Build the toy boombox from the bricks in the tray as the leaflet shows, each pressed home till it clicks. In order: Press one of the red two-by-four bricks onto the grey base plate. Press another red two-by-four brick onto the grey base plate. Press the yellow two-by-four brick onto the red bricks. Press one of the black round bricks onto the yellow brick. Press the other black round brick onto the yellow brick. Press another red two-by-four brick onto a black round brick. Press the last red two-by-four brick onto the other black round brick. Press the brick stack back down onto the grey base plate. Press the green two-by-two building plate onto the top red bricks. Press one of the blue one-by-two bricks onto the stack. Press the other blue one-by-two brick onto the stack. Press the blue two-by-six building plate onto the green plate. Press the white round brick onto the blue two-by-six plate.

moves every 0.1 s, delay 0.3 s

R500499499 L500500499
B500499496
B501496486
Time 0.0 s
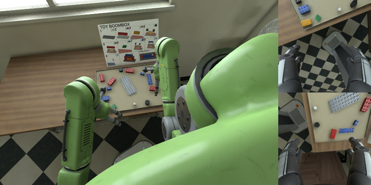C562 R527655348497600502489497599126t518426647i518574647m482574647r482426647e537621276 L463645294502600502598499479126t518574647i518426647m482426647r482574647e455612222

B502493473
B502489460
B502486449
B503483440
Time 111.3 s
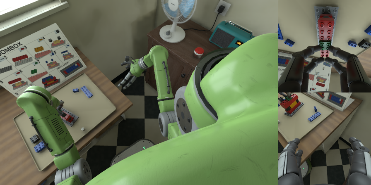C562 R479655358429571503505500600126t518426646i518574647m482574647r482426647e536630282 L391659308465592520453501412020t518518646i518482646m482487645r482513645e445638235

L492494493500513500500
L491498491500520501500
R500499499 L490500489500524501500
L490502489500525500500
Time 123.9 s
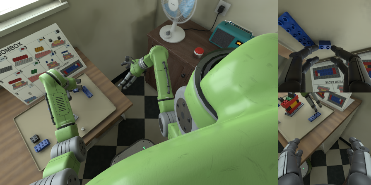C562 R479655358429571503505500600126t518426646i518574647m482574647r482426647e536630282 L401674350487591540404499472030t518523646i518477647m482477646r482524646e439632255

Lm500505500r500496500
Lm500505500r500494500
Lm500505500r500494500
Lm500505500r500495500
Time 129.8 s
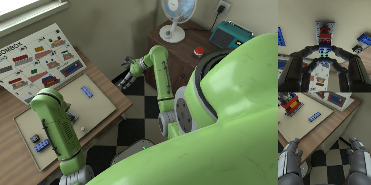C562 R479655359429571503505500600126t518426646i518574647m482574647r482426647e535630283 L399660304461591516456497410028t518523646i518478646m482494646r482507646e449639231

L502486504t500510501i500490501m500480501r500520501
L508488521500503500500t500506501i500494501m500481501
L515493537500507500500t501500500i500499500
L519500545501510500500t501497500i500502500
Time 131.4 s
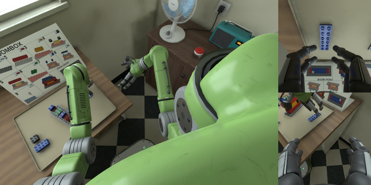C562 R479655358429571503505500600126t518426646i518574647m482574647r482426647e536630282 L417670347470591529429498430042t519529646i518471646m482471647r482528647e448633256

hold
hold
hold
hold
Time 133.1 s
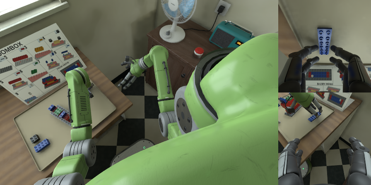C562 R479655358429571503505500600126t518426646i518574647m482574647r482426647e536630282 L416675347470591530428499431029t519522646i518476646m482478646r482522646e448634254

Lt500495500i500504500m500504500r500496500
Lt500495500i500504500m500504500r500496500
L500500499t500495500i500504500m500504500r500496500
Lt500501500i500499500m500504500r500496500
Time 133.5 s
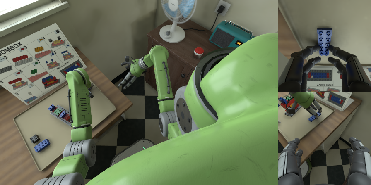C562 R479655358429571503505500600126t518426646i518574647m482574647r482426647e535630282 L416675347470590530428499431019t519516647i518481646m482483646r482517646e448634254

Lm500504500r500496500
Lt500501499m500504500r500496500
Lm500504500r500496500
Lm500505500r500496500
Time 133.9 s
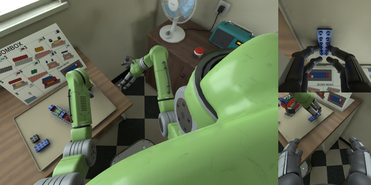C562 R479655358429571503505500600126t518426646i518574647m482574647r482426647e535630283 L416675347470590530428499431016t519514647i518481647m482487646r482513646e448634254

Lm500505500r500496500
Lt500501500m500504500r500496500
L500499499t500495498i500508497m500507496r500492496
L500495499t500494498i500509497m500508496
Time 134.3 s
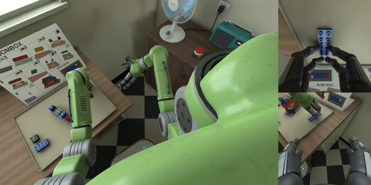C562 R479655358429571503505500600126t518426646i518574647m482574647r482426647e535630282 L416675347470591530428499431017t519514646i518481646m482492647r482508646e448634254

L499489497t500494498i500510497m500509495r500491495
L493478489500497500500t500493498i500511497m500510496r500491496
L487470480500494500500t500492497i500512496m500511495r500489495
L481467472500491500500t500491496i500513495m500512494r500488494
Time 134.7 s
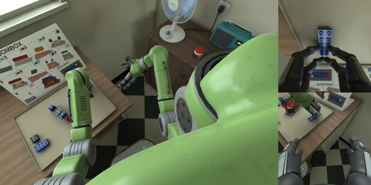C562 R479655358429571503505500600126t518426646i518574647m482574647r482426647e536630282 L416674347470591530428499431015t519514646i518482646m482494646r482506646e448634254

L476469465499489500500t500490496i500515494m500513493r500487494
L474471462499488500500t500489496i500516494m500514493r500486493
L474473462499488500500t500488495i500517493m500515492r500484492
L475478464499489500500i500519492m500516491r500483491
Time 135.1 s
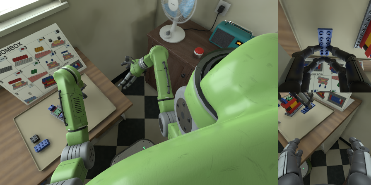C562 R479655358429571503505500600126t518426646i518574647m482574647r482426647e535630282 L410662338467590527435500424015t519514646i518482646m482495646r482506645e447634251

L478483468499490500500t500487494i500520492m500518491r500482491
L483491475499493500500t500486494i500521491m500519490r500481490
L488498482499495501500t500485493i500522490m500520489r500480489
L493502490t500484492i500524489m500521488r500479488
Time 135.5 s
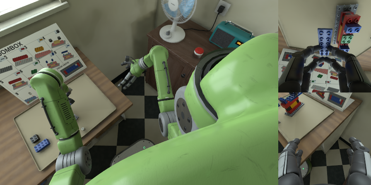C562 R479655358429571503505500600126t518426646i518574647m482574647r482426647e536630282 L399651322464591521449500414015t519513646i518482646m482495645r482506645e445634246

L497504496t500486494i500521491m500519490r500481490
Lt500488495i500518493m500515492r500485492
hold
L501499499
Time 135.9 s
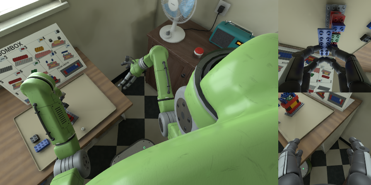C562 R479655359429571503505500600126t518426646i518574647m482574647r482426647e536630283 L395651316462591519454499411015t519513646i518482646m482495645r482505645e444634243

hold
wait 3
L497500493500500499500
L494500487
L493500485
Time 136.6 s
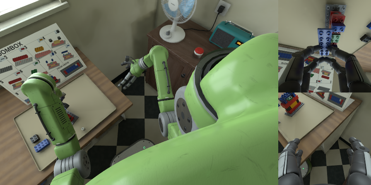C562 R479655358429571503505500600126t518426646i518574647m482574647r482426647e536630282 L395651315462591518454498411015t519513646i518482646m482495645r482506645e444635243

L493501485
L494501488
L496501492
L499503496
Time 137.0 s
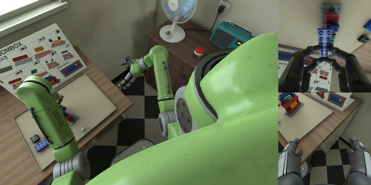C562 R479655358429571503505500600126t518426646i518574647m482574647r482426647e536630282 L393652311463591518454499411015t519513646i518482646m482495645r482506645e444635240

L500503498
L500502499
L500501499
L500501499
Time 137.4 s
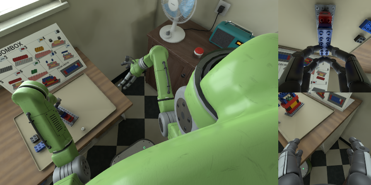C562 R479655359429571503505500600126t518426646i518574647m482574647r482426647e536630283 L391653308463591518454499411015t519513646i518482646m482495645r482506645e444636238

L500501499
hold
hold
hold
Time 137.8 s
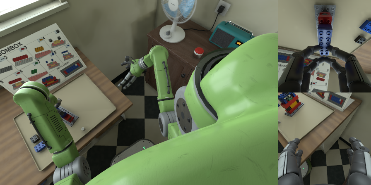C562 R479655358429571503505500600126t518426646i518574647m482574647r482426647e536630283 L391653308463591518454499411015t519513646i518482646m482495645r482506645e444636238

L500505499
L500509499
L500512499t500486494i500522491m500519490r500481490
L500513499500501499500t500483492i500525488m500522487r500478487
L500514499t500480490i500528486m500526484r500474484
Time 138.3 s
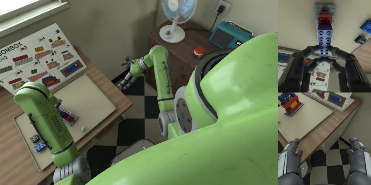C562 R479655359429571503505500600126t518426646i518574647m482574647r482426647e535630283 L390654308462591518454499411015t518513646i518482646m482495645r482506645e444637238

Lt500478489i500532484m500529482r500471482
Lt500475487i500535481m500532478r500469479
L500513499499500500500t500474486i500536480m500533477r500467477
hold
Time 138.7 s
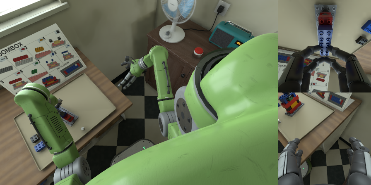C562 R479655359429571503505500600126t518426646i518574647m482574647r482426647e535630284 L390655309463591520453500411015t518514646i518482646m482495645r482505645e443637238

hold
L500508499t500477488i500533483m500529481r500471481
L500503499t500490494i500518492m500511492r500489492
L500501499t500505499i500500499m500488500r500511500
L500498498t500511501i500492501m500480502r500520502
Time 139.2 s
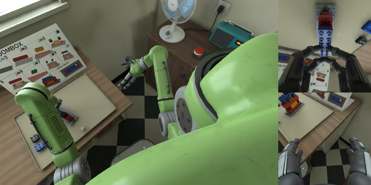C562 R479655359429571503505500600126t518426646i518574647m482574647r482426647e535630283 L390655309462591519454500411015t518514646i518483646m482496645r482505645e443637238

L501494498t500512502i500490502
L501489498
L503486497t500502500i500497500m500495500
L506485495
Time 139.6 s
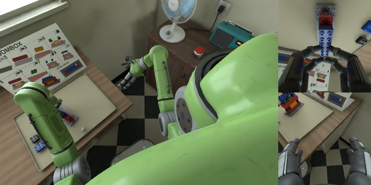C562 R479655359429571503505500600126t518426646i518574647m482574647r482426647e536630282 L391655308463591518454499411020t518518645i518482645m482487645r482513645e444637237

L522493486
L538504476499500499500t500499500
L545515471
L545522471499500499500
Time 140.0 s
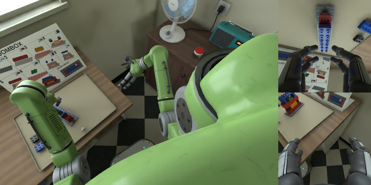C562 R479655359429571503505500600126t518426646i518574647m482574647r482426647e536630283 L392649307463591519453499411035t518526647i518475647m482475647r482525647e444635238

L543528473
L538532476499499499500
L527532482
L517529489499500498500
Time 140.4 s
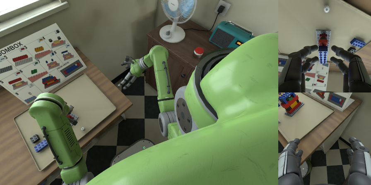C562 R479655359429571503505500600126t518426646i518574647m482574647r482426647e535630283 L410654296463591518453499412034t518525647i518475646m482475646r482525647e453639223

L509521494
L503512497
hold
L500501499
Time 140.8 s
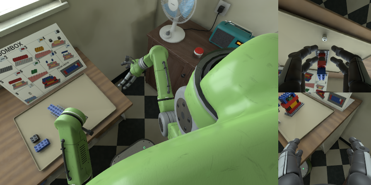C562 R479655359429571503505500600126t518426646i518574647m482574647r482426647e535630283 L422668289464592517454498411034t518525647i518475646m482475646r482525647e456641209

hold
hold
hold
L500503500t500495500i500505500m500505500r500495500
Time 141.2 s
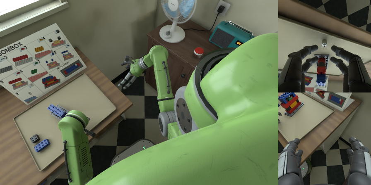C562 R479655359429571503505500600126t518426646i518574647m482574647r482426647e535630283 L423671288465592517454498411034t518525647i518475646m482475646r482525647e456641207

L500506500501500500500
L500506499t500495500m500505500r500494500
L500505498t500495500i500505500m500505500r500494500
L500503499t500495500i500505500m500505500r500494500
L501502499t500495500i500505500m500505500r500494500
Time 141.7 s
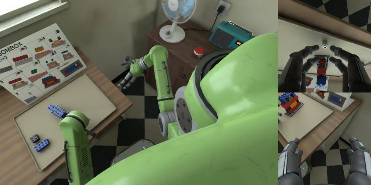C562 R479655359429571503505500600126t518426646i518574647m482574647r482426647e535630283 L423673289465592517454499411027t518521647i518478646m482478647r482522647e456642206

Lt500495500i500505500m500505500r500494500
L500500499t500495500i500505500m500505500r500494500
Lt501500500i500501500m500505500r500494500
Lt500501500i500500499m500505500r500494500
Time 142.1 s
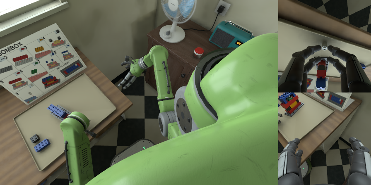C562 R479655359429571503505500600126t518426646i518574647m482574647r482426647e535630283 L423674288465592517454499411015t518514647i518484646m482484647r482514647e456642206

Lm500505500r500494499
Lm500505500
Lm500505500
Lt500489495i500513495m500513493r500487493
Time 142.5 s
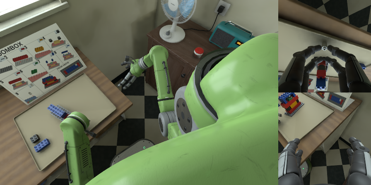C562 R479655359429571503505500600126t518426646i518574647m482574647r482426647e535630283 L423674288465592517454499411014t519514647i518484647m482490647r482507647e456642206

Lt500480490i500527487m500526484r500473484
Lt500473485i500536479m500534475r500464474
L500499499t500475486r500465475
L500494499m500533477
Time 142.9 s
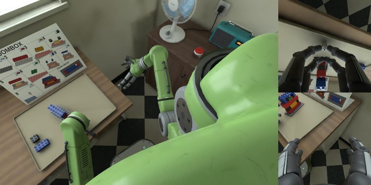C562 R479655359429571503505500600126t518426646i518574647m482574647r482426647e535630283 L423675288465592517454499411011t518512646i518485646m482494646r482505646e456642205

L499487500r500466476
L492474504
L482464509
L472461515
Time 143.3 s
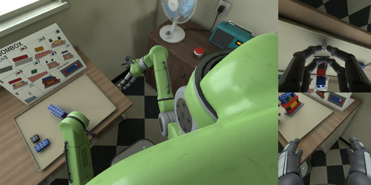C562 R479655359429571503505500600126t518426646i518574647m482574647r482426647e535630283 L423673288465592517454499411009t518511646i518486645m482494645r482504645e456642206

L465463519
L460466521
L458470522500500501500
L456473523
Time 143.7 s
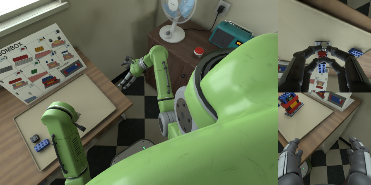C562 R479655359429571503505500600126t518426646i518574647m482574647r482426647e535630283 L415660292465592518454500411009t518511646i518486645m482494645r482504646e455640217

L456477523500500501500
L459487521
L464499519500500501500
L477510512
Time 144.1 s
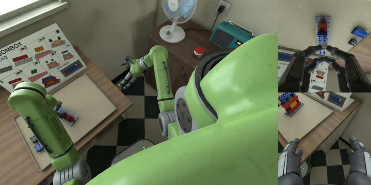C562 R479655359429571503505500600126t518426646i518574647m482574647r482426647e536630283 L394645303465592517454499411009t518511646i518486645m482494645r482504646e446634235

L491516504
L499514500
L501508499
hold
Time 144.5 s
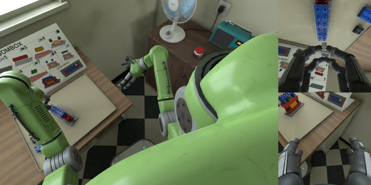C562 R480655358429571503505500600126t518426646i518574647m482574647r482426647e536630282 L381647310465592516454498411009t518511646i518486645m482494645r482504646e437631246

hold
hold
hold
hold
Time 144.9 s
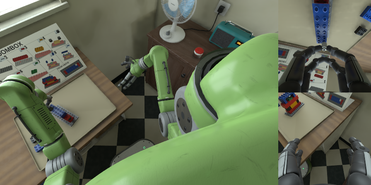C562 R479655358429571503505500600126t518426646i518574647m482574647r482426647e536630283 L381650310464592517454498411009t518511646i518486645m482494645r482504646e438633245

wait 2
L500501500
L500503500499501499500
L500503499t500477487i500535479
L500502499
